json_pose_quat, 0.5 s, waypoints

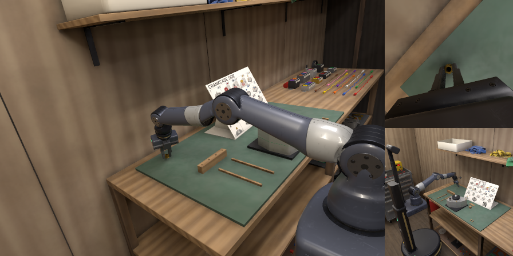R 807 2 28, 28 -16 -95, -50 -87 0, 19. Base. Camera 0 621 581, 65 -65 -40, -74 -66 -13
{"arm": {"position": [0.807, 0.002, 0.028], "rotation": [0.041, 0.954, -0.253, 0.156], "gripper": 0.019}, "base": [0.000, 0.000, 0.000]}

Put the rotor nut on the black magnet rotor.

{"arm": {"position": [0.802, -0.002, 0.060], "rotation": [0.040, 0.960, -0.236, 0.148], "gripper": 0.010}}
